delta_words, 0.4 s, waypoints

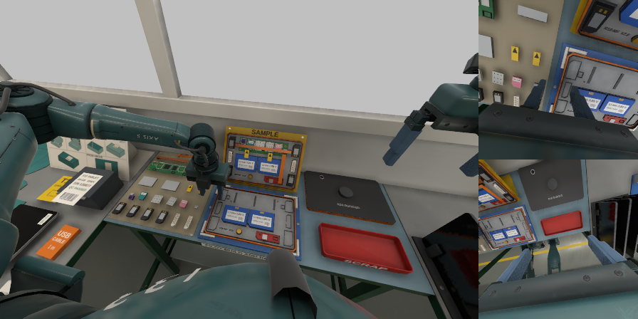R 324 209 214, 0 100 0, 98 0 -21, 110. L -87 457 331, 0 100 0, 98 0 -20, 48. Base. Head 12 43. Camera 1267, 0 69 73, 100 0 0

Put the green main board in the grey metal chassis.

R right 0 L left 128 up 1 away 100 tipaway 0 B500500500
